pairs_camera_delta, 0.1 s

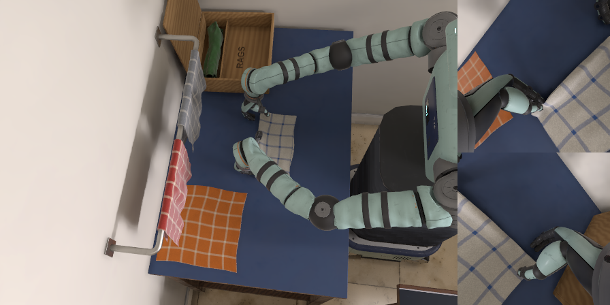R 109 -129 1497, 59 40 70, -79 14 59, 45, tips 13 10 105, 17 67 105, 4 68 105. L 84 59 1424, 60 33 73, 79 -13 -60, 0, tips 12 -34 105, 21 -40 105, 4 -43 106. Base. Camera 1364, -9 -38 -92

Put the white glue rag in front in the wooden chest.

R: position x=-3 y=+1 z=+3 rotation rx=+0.0 ry=+0.3 rz=-0.1 grip=+8 thumb thumb_x=+0 thumb_y=+0 thumb_z=+0 index index_x=+0 index_y=+8 index_z=+1 middle middle_x=+0 middle_y=+7 middle_z=+1 | L: position x=+0 y=+0 z=+0 rotation rx=+0.0 ry=+0.0 rz=+0.0 thumb thumb_x=+3 thumb_y=-17 thumb_z=-6 index index_x=-5 index_y=+9 index_z=-4 middle middle_x=+0 middle_y=+7 middle_z=-3 | base forward=+0 left=+0 turn_left=+0.0
